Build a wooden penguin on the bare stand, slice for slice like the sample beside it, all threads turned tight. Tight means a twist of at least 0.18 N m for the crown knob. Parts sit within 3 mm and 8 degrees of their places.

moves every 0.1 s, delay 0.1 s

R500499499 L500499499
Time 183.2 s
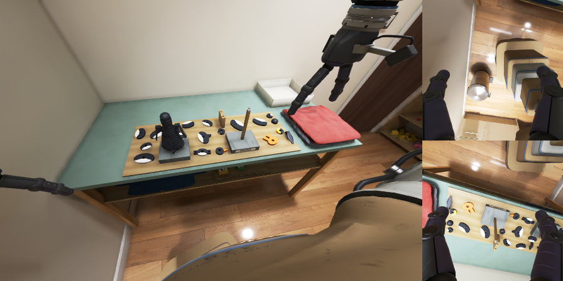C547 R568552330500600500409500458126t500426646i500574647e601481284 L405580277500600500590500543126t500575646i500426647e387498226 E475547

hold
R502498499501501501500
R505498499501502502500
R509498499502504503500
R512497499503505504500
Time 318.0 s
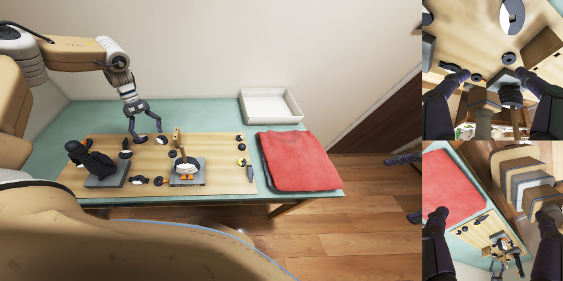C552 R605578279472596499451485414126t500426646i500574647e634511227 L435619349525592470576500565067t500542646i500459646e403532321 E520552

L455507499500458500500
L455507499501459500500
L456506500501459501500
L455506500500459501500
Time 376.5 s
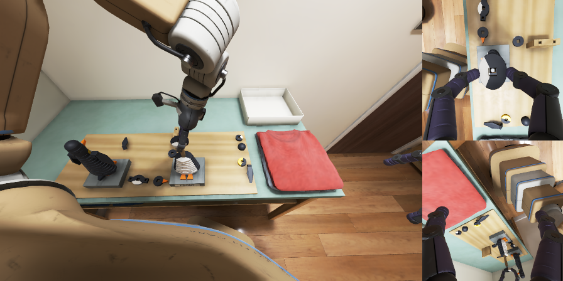C552 R605577280472596499451485414126t500426646i500574647e634510227 L480588318465594499497500600037t500527646i500474646e456494310 E520552

L498509499
L498510499
L499512499
L499516499
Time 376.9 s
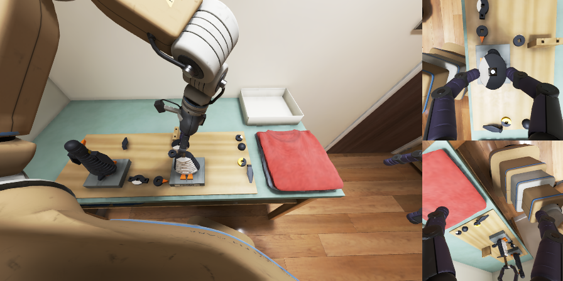C552 R605577280472596499451485414126t500426646i500574647e634510227 L480593318465594499497500600037t500527646i500474646e457497312 E520552

L499521499
L499525499
L499523499
L499517499
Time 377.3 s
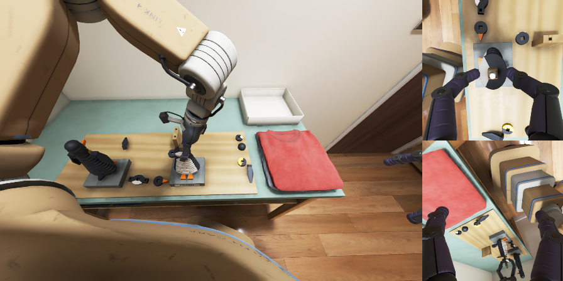C552 R605577280472596499451485414126t500426646i500574647e634510227 L480603318465594499497500600037t500527646i500474646e460503316 E520552

L499511499
L499506499
L499503499
hold
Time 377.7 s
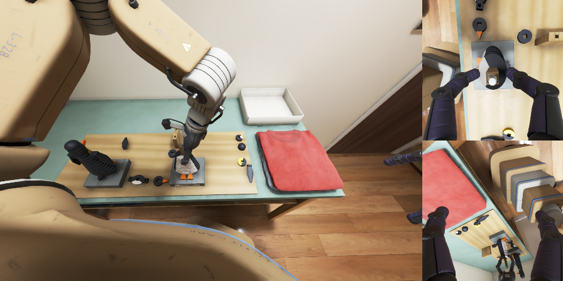C552 R605577280472596499451485414126t500426646i500574647e634510227 L480607318465594499497500600037t500527646i500474646e461507317 E520552

hold
hold
Lt500492498i500512497
Lt500499500i500501500
Lt500502500i500498500
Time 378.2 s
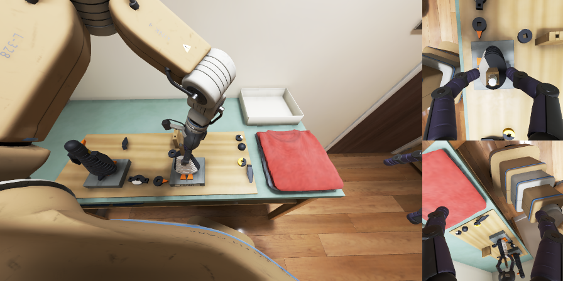C552 R605577280472596499451485414126t500426646i500574647e634510227 L480607318465594499497500600038t500528646i500474646e461507318 E520552

Lt500504500i500496500
Lt500508500i500491500
L498498500t500509500i500491500
Lt500505500i500494500
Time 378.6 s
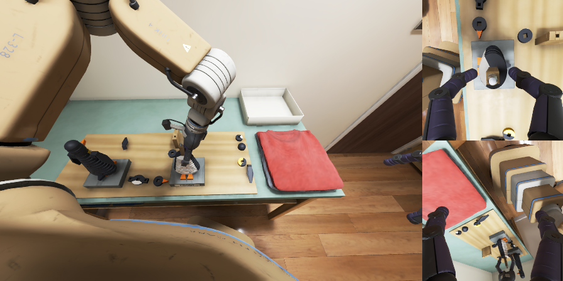C552 R605577280472596499451485414126t500426646i500574647e633510227 L480607318465594499497500600050t500534646i500468646e461507318 E520552

hold
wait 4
L503497499
L511493500
L519487503500495498500
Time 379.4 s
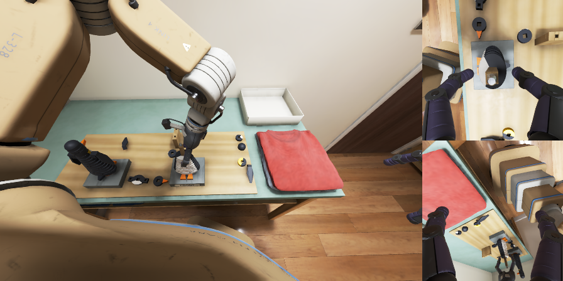C552 R605577280472596499451485414126t500426646i500574647e634510227 L480607318465594499497500600057t500537646i500464646e462507317 E520552

L525481509500486495500
L526477515502476492500
L524477519503468490500e493496501
L522478521504464489500
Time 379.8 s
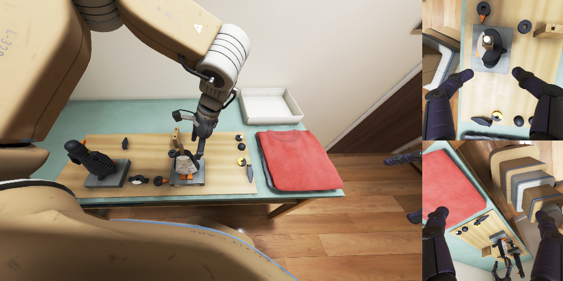C552 R604577280472596499451485414126t500426646i500574647e633510227 L490600322472596494478499597057t500537646i500464646e463505316 E520552

L519478522506462489500
L517479521508461490500
L517480521510460491500
L517480521510462493500e498495497
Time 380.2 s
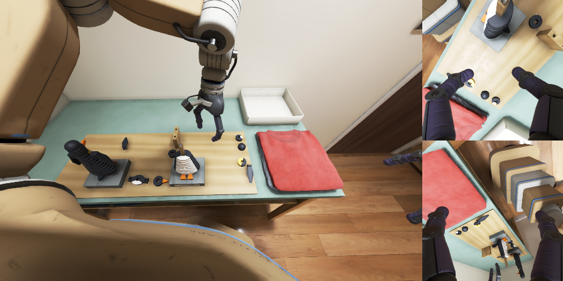C552 R604577280472596499451485414126t500426646i500574647e634510227 L500591331491599492429499570057t500537646i500464646e457504317 E520552

L518480521511464494500e507491492
L517481519510468496500e513494491
L515482518509473497500e517496491
L512487514507481498500e518496490
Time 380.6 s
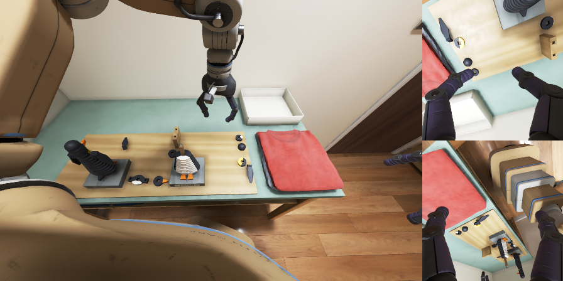C552 R605577279472596499451485414126t500426646i500574647e634510227 L508583341501600505403499524057t500537646i500464646e458501315 E520552

L509489511505487499500e516496490
L504493506503493499500e512499494
L501496501
hold
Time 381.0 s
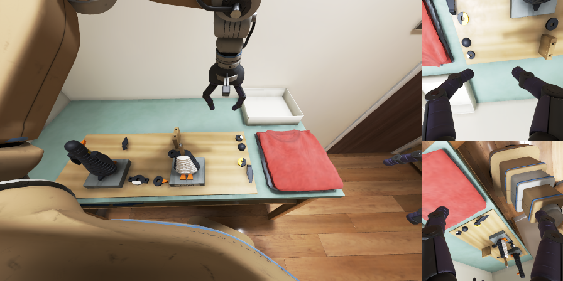C552 R604578280472596499451485414126t500426646i500574647e633510227 L513579346500599512400500503057t500537646i500464646e464500312 E520552

L498499499500500500500
hold
hold
B500503502
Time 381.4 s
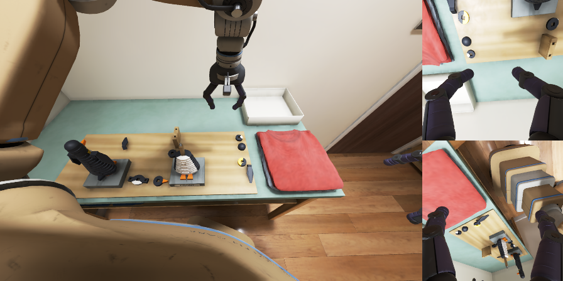C552 R604577280472596499451485414126t500426646i500574647e633510227 L513578346500599512400500503057t500537646i500464646e464500311 E520552

B499511508
B498522516
B497534525
B496545533
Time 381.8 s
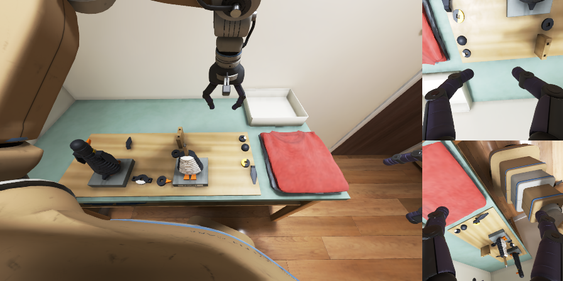C552 R604578280471596499451485414126t500426646i500574647e632510228 L512578347500599512400499503057t500537646i500464646e462500312 E520552

B494553539
B493560544
B493563547
B492565549
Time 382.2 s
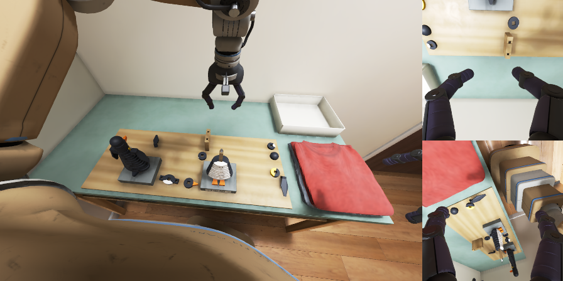C552 R604577280472596499451485414126t500426646i500574647e633510227 L512578346500599512400500503057t500537646i500464646e463499311 E520552

B492566549
B493563546
B494557542
B495547535
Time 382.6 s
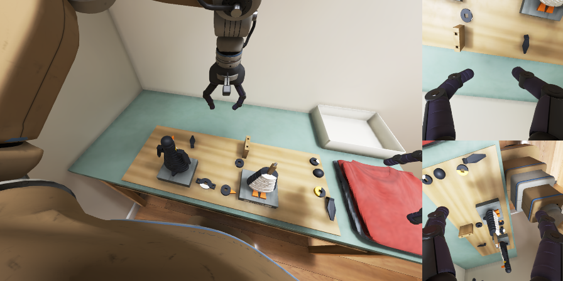C552 R604577279472596499451485414126t500426646i500574647e634510226 L513578346500599512400500503057t500537646i500464646e464499311 E520552

B496538528
B497527520
B498515511
hold
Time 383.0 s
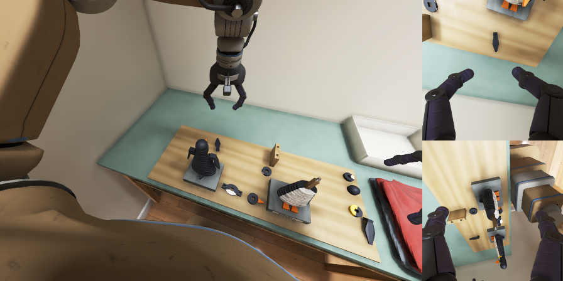C552 R605577279472596499451485414126t500426646i500574647e635510226 L513578346501599512400500503057t500537646i500464646e465499311 E520552

hold
hold
hold
hold
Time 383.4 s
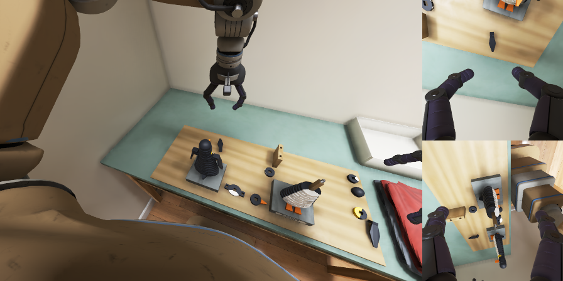C552 R605578280472596499451485414126t500426646i500574647e633510227 L513578346500599512400500503057t500537646i500464646e464500311 E520552

R488502502t500505500i500494500
R480508504t500512500i500488500e498500508
R469514506501499499500t500512500i500489500e497501512
R459518508502499499500t500510499i500490499e496504519
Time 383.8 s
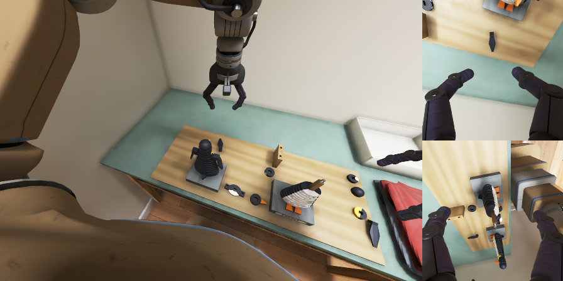C552 R601579281472596499451485414120t500431646i500568647e633510228 L513578346500599512400500503057t500537646i500464646e464500311 E520552

R451521511503499499500t500507500i500489500e493506527
R447523512503499499500t500505500i500489500e490506533
R446524512503499499500t500505500i500488500e485506538
R445525512503499500500t500506500i500489500e479507542
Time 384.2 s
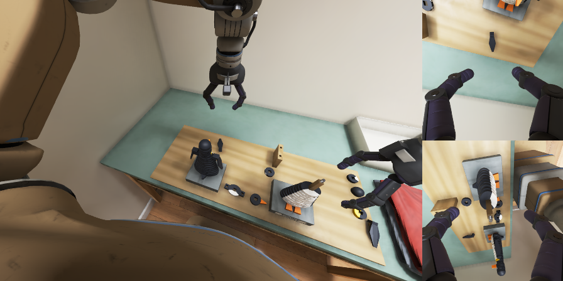C552 R582589285475597501452488413095t500442646i500554647e630512239 L513578346500599512400500503057t500537646i500464646e464500311 E520552

R445525512504499500500t500507500i500489500
R445525513504499499500t500508500i500495500
R445525512504499499500t500508500i500496500
R444525512504499499500t500508500i500498500
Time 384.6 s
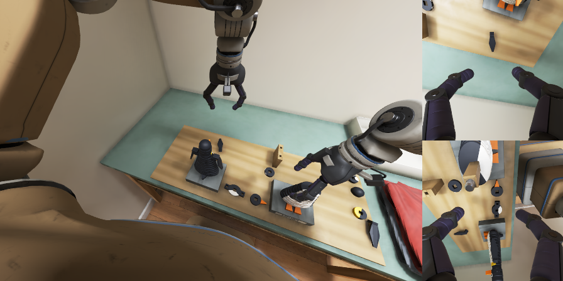C552 R560600290476597504453493412075t500450646i500542647e618515258 L513578346500599512400500503057t500537646i500464646e464500311 E520552

R447526512504499499500t500499500i500494499e456515537
R449530512504499499500t500510499i500477496e454518533
R455536511t500501500i500498500
R464540508503500500500t500516498i500485497
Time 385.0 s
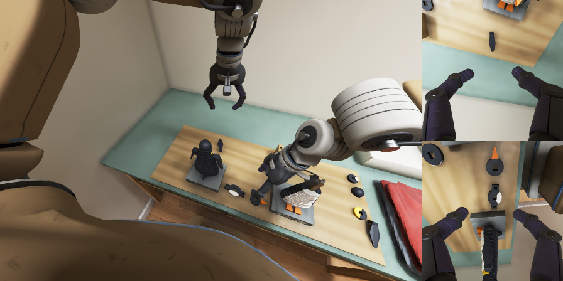C552 R537612296478597508455497411062t500456646i500535646e599521274 L513578346500599512400500503057t500537646i500464646e465500311 E520552

R477539505503500500500t500499500i500512501
R488535502i500510501
R495526501
R499517500
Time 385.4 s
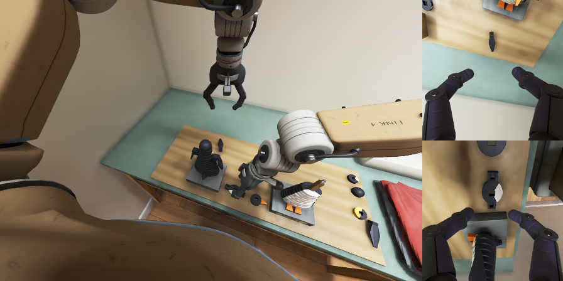C552 R526629298478597510455499411056t500462646i500534646e588534281 L513578346500599512400500503057t500537646i500464646e465500311 E520552

R500508499
R500502499
hold
hold
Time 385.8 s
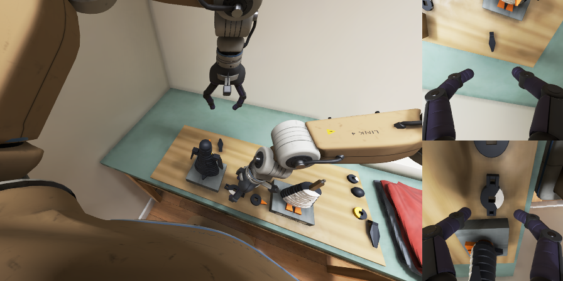C552 R526634298478597511455500411064t500460646i500540647e587538281 L513578346500599512400500503057t500537646i500464646e465500311 E520552

R502507499
R503514498501499500500
R502516498
R501515499
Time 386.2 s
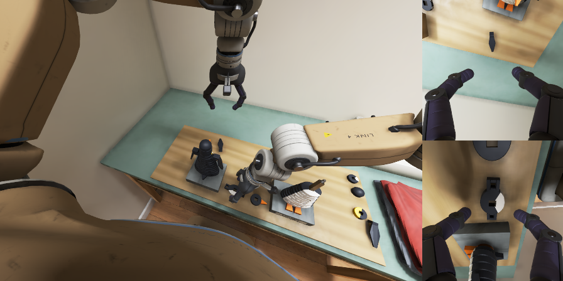C552 R527637298478597511456500410064t500460646i500540647e587540281 L513578346500599512400500503057t500537646i500464646e465500311 E520552

R500511499
R500507499
R500503499
R500501499
